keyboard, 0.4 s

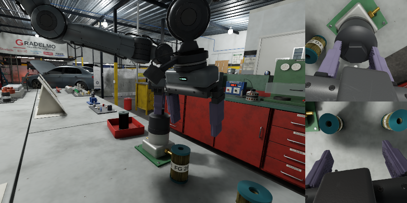R 97 106 327, 19 97 18, 69 0 -73, 93. L 32 139 578, 0 100 -1, 26 1 97, 53. Base. Camera 323, 1 18 98, 100 -3 0

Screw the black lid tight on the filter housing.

L> q8 x37
